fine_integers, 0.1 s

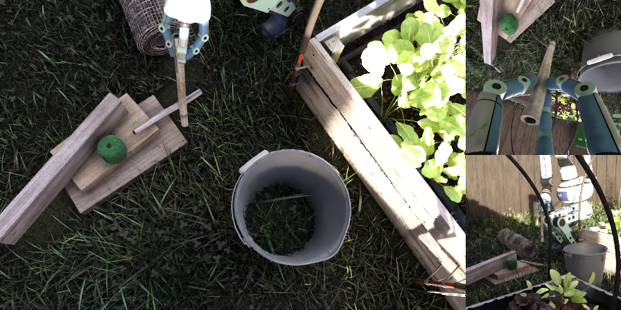R 441 274 459, 43 30 -85, -43 90 10, 15, tips 0 -19 147, 10 6 144, -11 11 145. Camera 591 717 1222, -16 -24 -96, -85 53 0
44136,27436,45914,-5498,25606,2940,1457,0,-1888,14653,987,649,14418,-1091,1054,14477

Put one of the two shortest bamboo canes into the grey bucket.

41501,32456,48138,-6380,24639,3851,0,0,-1118,14336,586,549,14166,-471,214,14023
